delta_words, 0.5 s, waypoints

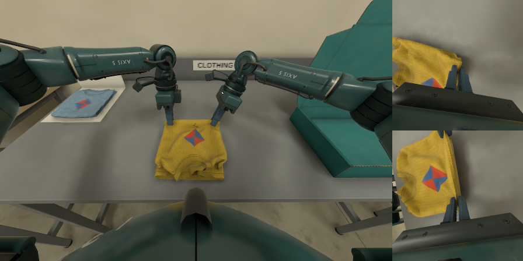R 65 330 375, -40 90 -18, -2 18 98, 7. L -94 329 378, 0 99 -17, 0 17 99, 6. Base. Head 0 45. Camera 380, 0 71 71, 100 0 0

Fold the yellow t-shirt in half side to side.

R right 1 up 41 near 9 tipaway 0 close 1 L left 1 up 41 near 10 tipaway 2 close 1 B500500500
